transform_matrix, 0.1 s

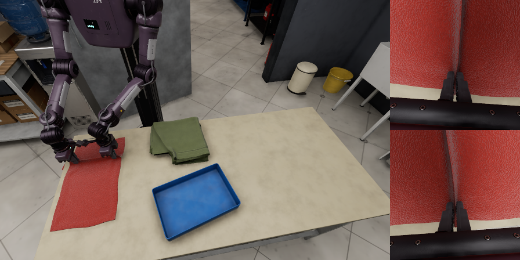R 553 -137 25, 2 1 -100, 95 30 2, 5. L 492 48 24, 1 1 -100, -95 -31 -2, 4. Base. Camera 938 564 867, -63 -11 -77, -16 99 0
right matrix: -0.304 0.952 0.020 0.553 0.953 0.304 0.008 -0.137 0.002 0.022 -1.000 0.025; gripper: 0.005
left matrix: 0.308 -0.951 0.015 0.492 -0.951 -0.308 0.006 0.048 -0.002 -0.016 -1.000 0.024; gripper: 0.004
base: 0.000 0.000 0.000

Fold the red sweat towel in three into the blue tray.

right matrix: -0.305 0.951 0.046 0.551 0.952 0.305 0.017 -0.138 0.002 0.048 -0.999 0.042; gripper: 0.007
left matrix: 0.309 -0.950 0.041 0.492 -0.951 -0.308 0.014 0.048 -0.001 -0.044 -0.999 0.041; gripper: 0.000
